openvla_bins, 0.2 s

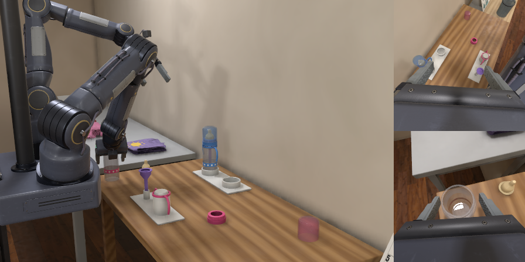R -333 110 1797, -20 54 82, 95 -9 29, 84. L -148 -181 1658, 55 78 -29, -65 19 -74, 110. Base. Camera 595, -2 -97 -23

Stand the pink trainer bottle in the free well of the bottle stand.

128 129 129 128 128 128 121 128 128 128 128 128 128 255 128 128 128
